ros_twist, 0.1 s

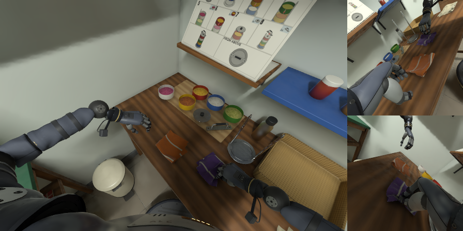R 318 -176 25, 20 26 -94, 58 75 33, 0, tips 14 44 124, 22 50 125, 5 47 126, -13 47 122, -28 49 110. L 458 218 113, 6 -17 -98, -29 94 -18, 40, tips 15 -20 125, 21 -75 125, 4 -75 125, -13 -75 122, -28 -77 109. Base. Head 8 52. Camera 125 10 696, 61 9 -79, 14 -99 0

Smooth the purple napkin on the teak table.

right_twist: {linear: {x: -0.001, y: 0.001, z: 0.045}, angular: {x: 0.13, y: -0.08, z: 0.02}}
right_gripper: {position: 0.000}
right_thumb: {thumb_x: 0.000, thumb_y: 0.000, thumb_z: 0.000}
right_index: {index_x: 0.000, index_y: 0.000, index_z: 0.000}
right_middle: {middle_x: 0.000, middle_y: 0.000, middle_z: 0.000}
right_ring: {ring_x: 0.000, ring_y: 0.000, ring_z: 0.000}
right_little: {little_x: 0.000, little_y: 0.000, little_z: 0.000}
left_twist: {linear: {x: 0.000, y: 0.000, z: 0.000}, angular: {x: 0.00, y: 0.00, z: 0.00}}
left_gripper: {position: 0.040}
left_thumb: {thumb_x: 0.000, thumb_y: 0.000, thumb_z: 0.000}
left_index: {index_x: 0.000, index_y: 0.000, index_z: 0.000}
left_middle: {middle_x: 0.000, middle_y: 0.000, middle_z: 0.000}
left_ring: {ring_x: 0.000, ring_y: 0.000, ring_z: 0.000}
left_little: {little_x: 0.000, little_y: 0.000, little_z: 0.000}
cmd_vel: {linear: {x: 0.000, y: 0.000}, angular: {z: 0.00}}
head: {pan: 0.00, tilt: 0.00}
